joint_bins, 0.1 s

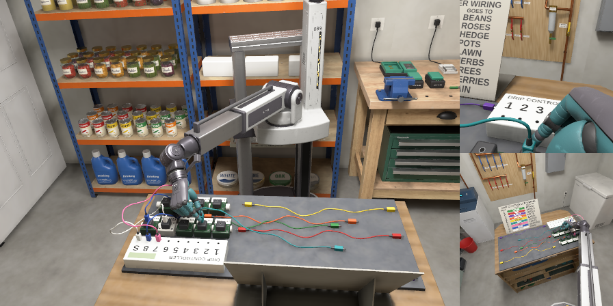R joints 43 94 229 49 -67 -21, 728 -410 86, 30 52 -80, 93 -35 12, 0, tips 17 40 121, 17 61 122, 7 32 70, -8 29 64, -17 31 56. Torso joints 555. Base. Camera 1678 -334 925, -84 4 -54, 9 99 -7

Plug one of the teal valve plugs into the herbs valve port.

128 128 129 128 128 128 1 128 128 128 128 128 128 128 128 128 128 128 128 128 128 128 128 128 128 128
